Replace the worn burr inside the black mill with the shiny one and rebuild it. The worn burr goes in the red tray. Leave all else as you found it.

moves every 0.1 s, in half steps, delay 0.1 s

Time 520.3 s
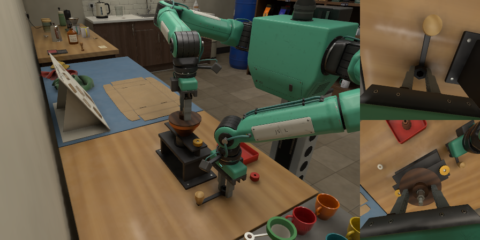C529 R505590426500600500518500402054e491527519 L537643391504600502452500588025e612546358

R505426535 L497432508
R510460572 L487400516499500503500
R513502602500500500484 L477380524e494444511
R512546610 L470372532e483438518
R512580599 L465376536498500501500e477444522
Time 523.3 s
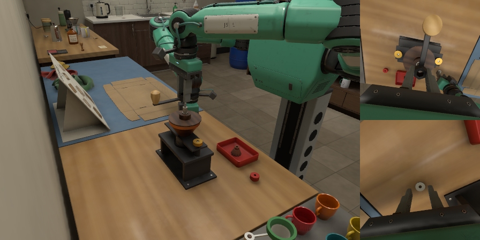C529 R511637475500600500519500402038e480549557 L506582426498600503451496587025e589518379

L508532499
L502514499
L500504500
L501500502
L500502504
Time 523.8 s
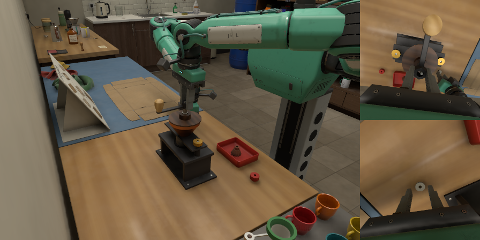C529 R511637475500600500519500402038e480549557 L507586426497600505450494587025e589520378

L500502504497500499500
L500502504
L500502504497500497500
L503504501495500498500
L503504501495500498500
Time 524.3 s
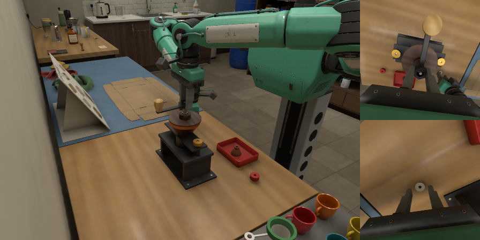C529 R511637475500600500519500402038e480549556 L506587426499600502450498587025e588519380

hold
L502504499
hold
hold
L503498501499500498500
L504492500
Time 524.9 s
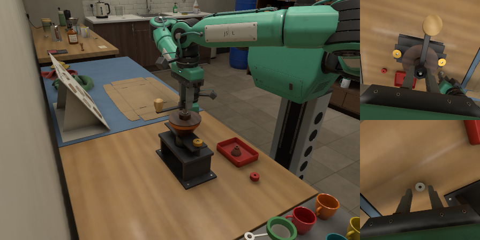C529 R511637475500600500519500402038e480549556 L506587426500600501450499587025e587519380

L502490499
hold
hold
hold
L504500498504500505500
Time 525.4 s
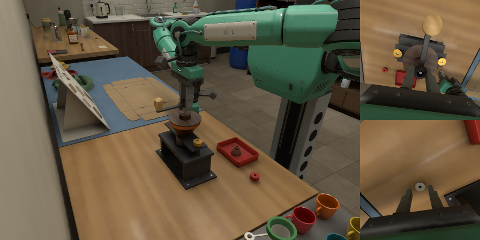C529 R511637475500600500519500402038e480549557 L506586426501600501450500587025e587519380

L505502496509500507500
L505504496509500505500
L504504500
L503504501
L501502502
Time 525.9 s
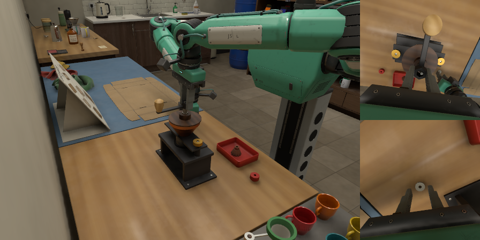C529 R511637475500600500518500402038e480549557 L507587426497600506450494586025e589521378

L500502504
L500502504497500499500
hold
L502504504497502497500
L503504503494502496500
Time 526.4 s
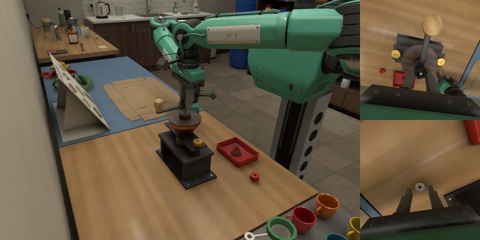C529 R511637475500600500519500402038e480549556 L506587426498600504450495586025e588520379

L503506501494500496500
hold
hold
L503498501
L504494500499500498500
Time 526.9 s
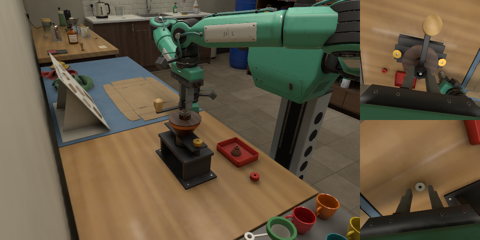C529 R511637475500600500519500402038e480549556 L506587426500600501450499587025e587520380

L504492500
L503492501498500501500e498494505
Le498494505
hold
L502500499501500502500
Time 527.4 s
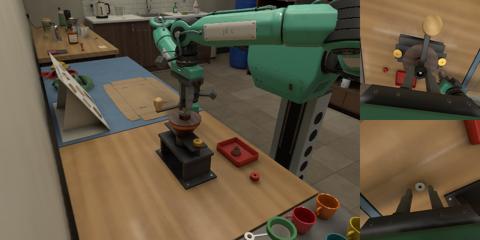C529 R511637475500600500518500402038e480549557 L506586426501600500450500587025e587518381

L503500497506500504500
L503500497509500507500
L503502497507500506500
L504504498
L503504501
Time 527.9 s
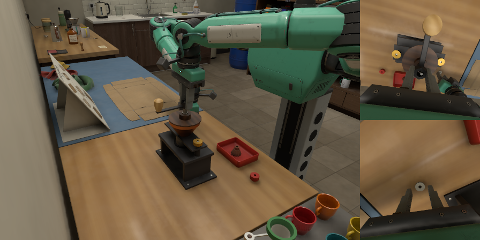C529 R511637475500600500518500402038e480549557 L506586425497600505450494587025e589520378

L502502504
L500502504
L500502504497500499500
hold
L502504504497500497500
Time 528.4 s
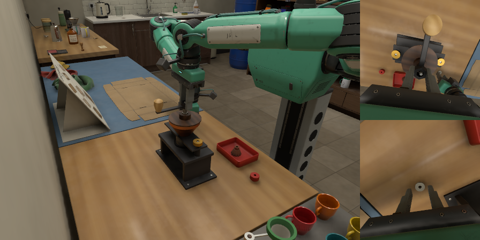C529 R511637475500600500519500402038e480549556 L506587426498600504450496587025e588520379

L503504501495500498500
L503506501495500498500
hold
hold
L502498499497500499500
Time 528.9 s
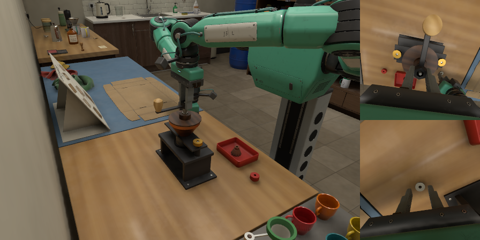C529 R511637475500600500519500402038e480549556 L506587426500600501450499587025e587519380

L504494498
L503492501
hold
hold
hold
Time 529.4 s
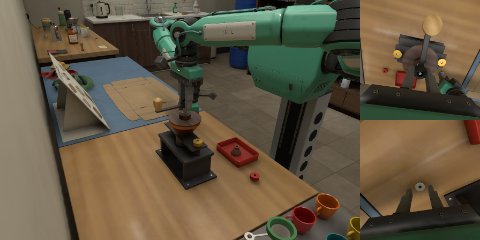C529 R511637475500600500518500402038e480549557 L506586426500600500450500587025e587519381

L506500498506500504500
L507502497511500506500
L507502497
L504504500
L503504501
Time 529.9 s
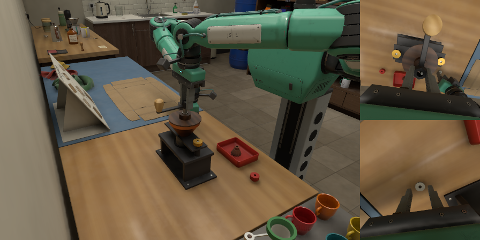C529 R511637475500600500518500402038e480549557 L507586426498600505450495587025e589521378

L501504502
L500504504
hold
L500504504497502499500
L500506504497502497500
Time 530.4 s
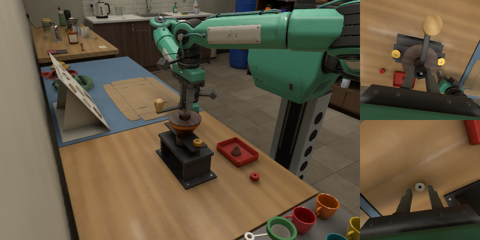C529 R511637475500600500519500402038e480549556 L506587426498600504450495587025e588520379

L502506504495500498500
L503506501495500498500
Le492498507
hold
L503506501
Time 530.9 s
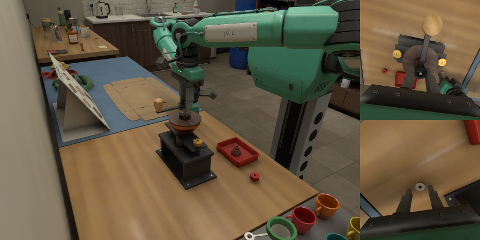C529 R511637475500600500519500402038e480549556 L506587426500600500451500587025e587519380

hold
hold
L503500501499500498500
L504494500
hold
L503494501
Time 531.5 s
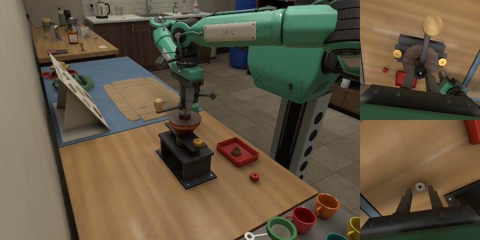C529 R511637475500600500519500402038e480549556 L506586426501600500451500587025e587519381

hold
hold
L503498497504500505500
L504500494509500507500
L504504494509500505500
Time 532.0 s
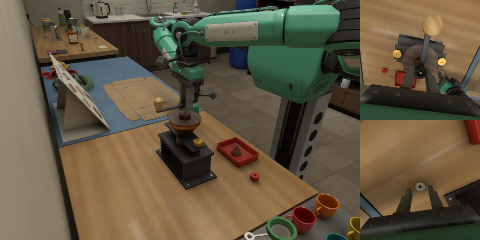C529 R511637475500600500519500402038e480549557 L507586425498600503451496587025e589520378

L504506498
L502504499
L501502502
L502504504
L500504504499500498500
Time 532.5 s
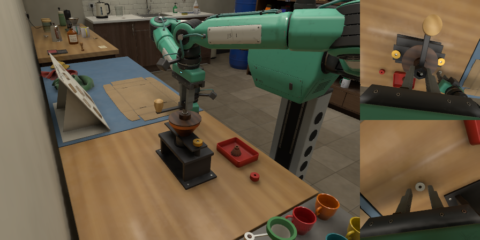C529 R511637475500600500519500402038e480549556 L506587426497600505451494587025e589520378

L500504504497502497500
L502504504495502498500
L503506501495500498500
L504506500495500498500
hold
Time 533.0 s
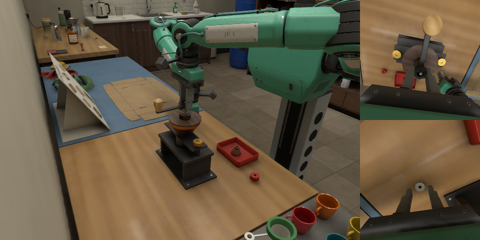C529 R511637475500600500519500402038e480549556 L506587426499600501451499587025e587520380

hold
L502500499499500498500
L504494498
hold
L503494501498500501500
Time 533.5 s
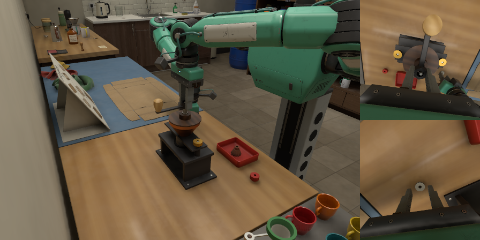C529 R511637475500600500519500402038e480549556 L506586426500600500451500587025e587519380

hold
L503496501
hold
L504500498506500504500
L504500498511500506500
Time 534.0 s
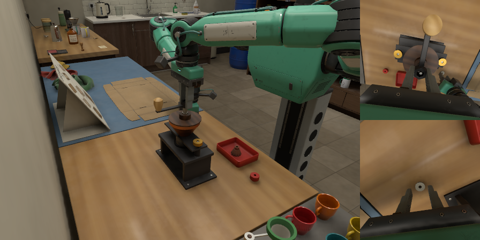C529 R511637475500600500519500402038e480549557 L506586426499600501451499587025e588519380

L504502498
L503504501
L502504504
Le494498507
L500504504
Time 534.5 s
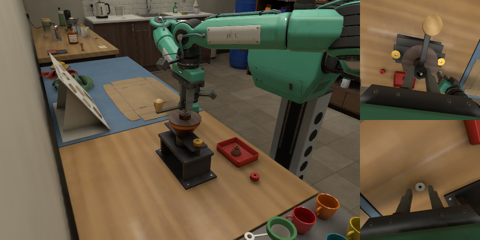C529 R511637475500600500519500402038e480549557 L506587426498600504451495587025e589520378

L500504506
L500504506497500499500
L502504504495502498500
L501506502495502498500
L503506501497500497500
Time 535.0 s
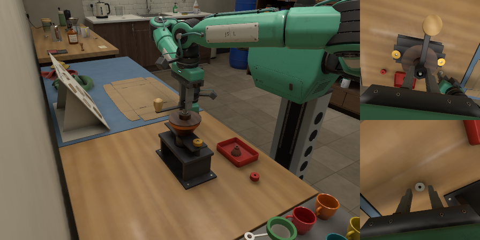C529 R511637475500600500519500402038e480549556 L506587426499600501451498587025e587519380

hold
L503506501499500498500
hold
hold
L503500501
L503494501497500499500
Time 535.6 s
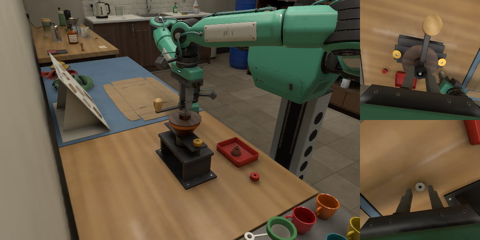C529 R511637475500600500518500402038e480549557 L506587426500600500451500587025e587519381

hold
L503494501
hold
L504496498
hold
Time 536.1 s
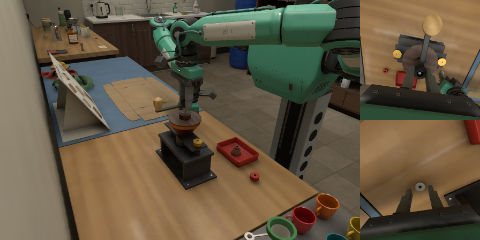C529 R511637475500600500519500402038e480549557 L506586426500600499451501587025e587518381

hold
L504498498506500504500
L505498496511500506500
L504500494509500505500
L501504497
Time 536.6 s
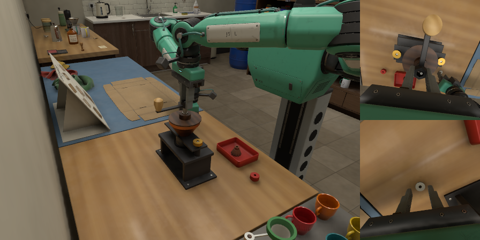C529 R511637475500600500518500402038e480549557 L506586425497600505451495587025e589520378

L501504502
L502502504
L502500504
L500500504
L500502504497500499500
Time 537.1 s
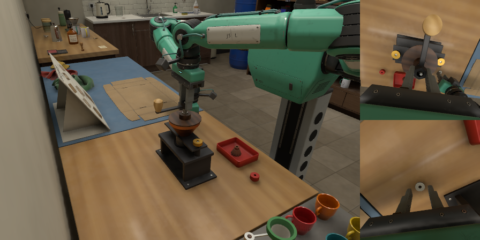C529 R511637475500600500519500402038e480549557 L506587426498600505451495587025e588521378

L502502504495500498500
L503502501495500498500
L504504498495500498500
hold
hold
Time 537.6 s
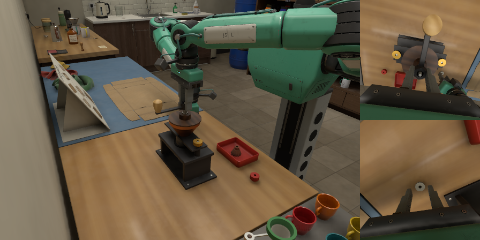C529 R511637475500600500519500402038e480549557 L506587426500600501451499587025e587520380

hold
R502518499e500506489 L502510499
R502538499 L502522499497500499500
R500530500500502500500 L502518499
R500512500500502500462 L502508499500500500515e495500504
Le497498503
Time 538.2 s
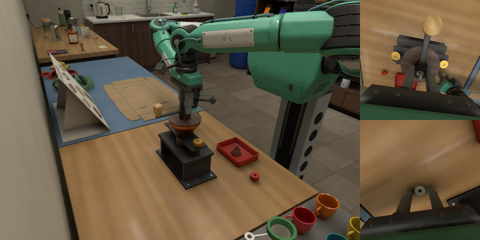C529 R511642475500600500518500402038e480552555 L506591426501600500451501587025e586521380

hold
hold
L503494501
L504468500
R503494501 L508440499498498501500
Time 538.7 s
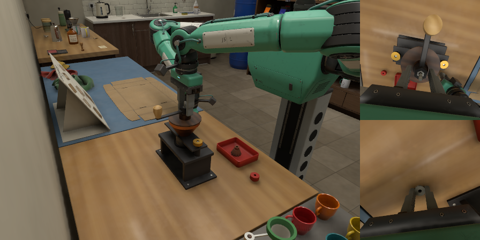C529 R511643474500600500518500402023e480552555 L506590426501600500451500587040e587520381

R503468497 L527434493500490500500
R503436490 L552452483500484500500
R500410468 L579490470500478500500e562482462
R500396448500498500500 L596528465500472500500e573496451
R500388435 L596564465500470500500e568516449
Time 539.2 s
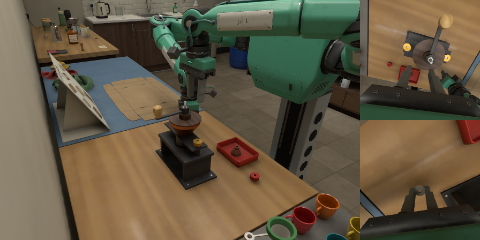C529 R511628470500600500518500402023e481543552 L519581421500600499440501580040e601514373

R499390434 L587590469502470499500e557530453
R499390434 L579600472502470499500
R500392435 L577600473500470500500
R498394432e520452442 L578598475500470500500
R499396427e526448436 L580600474500470500500
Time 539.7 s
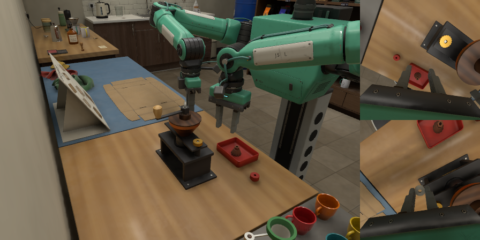C529 R510598451501600500518500402023e485528539 L541606413500600500419500559040e616523361

R497406419e527460429 L579598472500470500500
R497418413 L577596473500472500500
R497448419 L565580478500476500500
R498478436 L548560485500482500500e537556479
R496494465 L526532494500490500500e524544486
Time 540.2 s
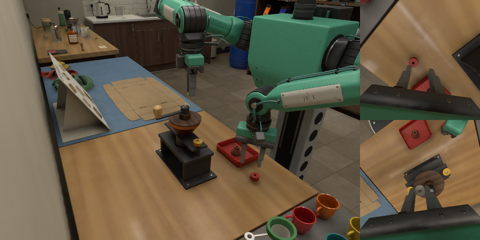C529 R510578429500600500518500402023e492521520 L561631406500600500407500537040e628537354

R499498487 L509508501
hold
R500498504
hold
hold
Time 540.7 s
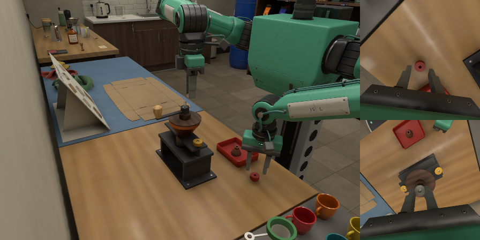C529 R509577426500600500518500402023e493522518 L563633406500600500406500534040e629539353

hold
hold
R500498506 L500498504
R499498509 L498498505
hold
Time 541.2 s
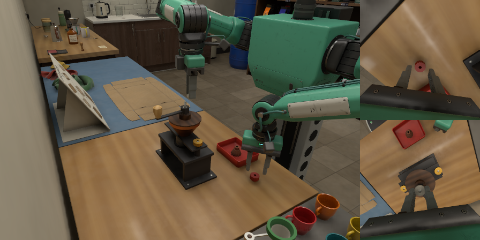C529 R509577426500600500518500402023e493522519 L563633406500600500406500534040e629539354

L499498503
hold
hold
R487504499
R472508496
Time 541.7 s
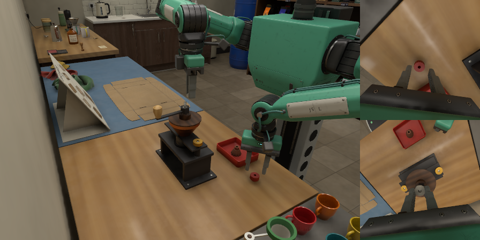C529 R508578426500600500518500402023e493522519 L563633406500600500406500534040e629539354

R478512498
R492512501
R500512504
R502510504
R501510502
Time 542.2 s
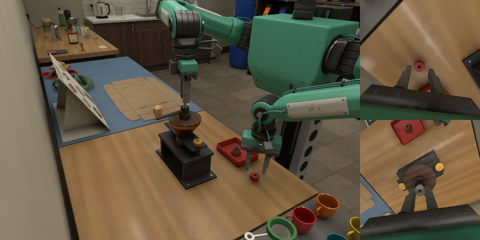C529 R505581425500600500518500402023e492524519 L563633406500600500406500534040e629539354

R501510502
R502506504
R500502504
hold
hold
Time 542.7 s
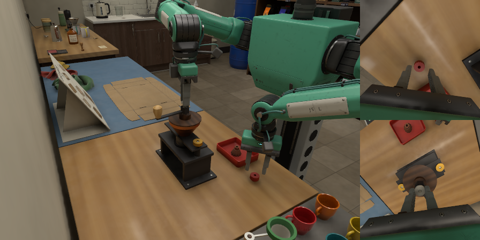C529 R505583425500600500518500402023e492525519 L563633406500600500406500534040e629539354

R501508502 L502514504
R501516502 L503528503
R501514502 L503534501
R502506504500500500515 L501534502
L501522502498500501500
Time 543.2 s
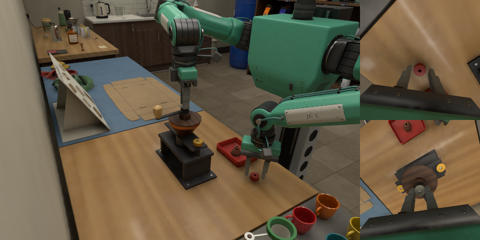C529 R505586425500600500518500402024e491526518 L563640406500600500406500534040e627543353

R502500504 L502508504498500501460
L502500504
hold
hold
R499494503
R499472507
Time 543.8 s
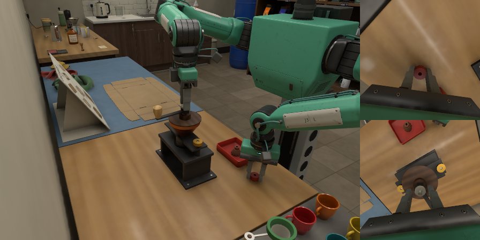C529 R505586425500600500518500402038e491526518 L563642406500600500406500534027e627543353

R496452517 L499494503
R486452546 L497472503500492500500
R476462579500500500540 L490446506500484500500e500470504
R467472604500500500540 L468422513500474500500
R462480615500500500540 L448408521500468500500
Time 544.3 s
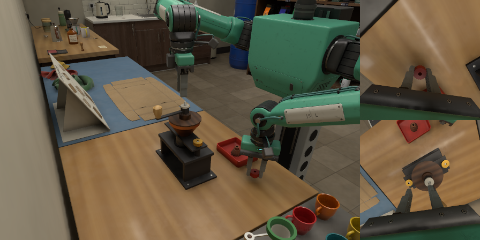C529 R501576437500600500518500402053e488522534 L561634406500600500404500527027e626538354

R459484618500500500540e484498610 L434406524500466500500
R459486618500500500528e491500611 L430408524500466500500
R463484616 L430408524500468500500
R465484611 L432408523500468500500e449452534
R470486596 L430408524500466500500e447450539
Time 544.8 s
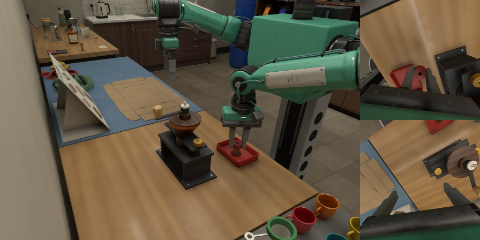C529 R490572468500600499518499402110e486523565 L543609412500600500400500495027e614525361

R477490572 L430408524500466500500
R489494537 L432412523500468500500
L431412521501468502500
L427418523501466502500
L425430524501466502500e443466556
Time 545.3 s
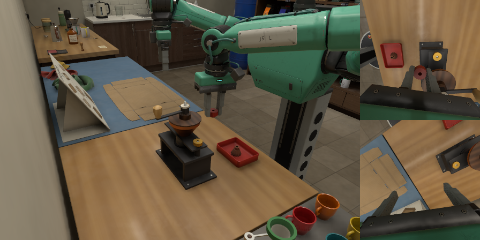C529 R485571481500600500518500402110e487524574 L523585418501600500407501464027e600514373

R503498501 L432456523498474501500
L445480520498482501500
L470494510501490502500
L490498502501496502500
hold
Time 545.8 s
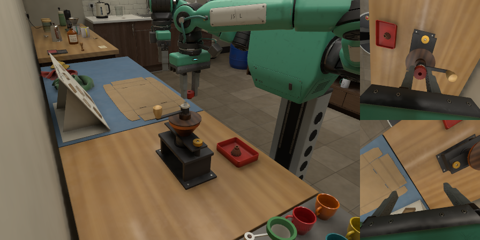C529 R485571481500600500518500402110e487524574 L508577423500600500415500447027e591511382

hold
R503498501 L502498499
hold
hold
hold
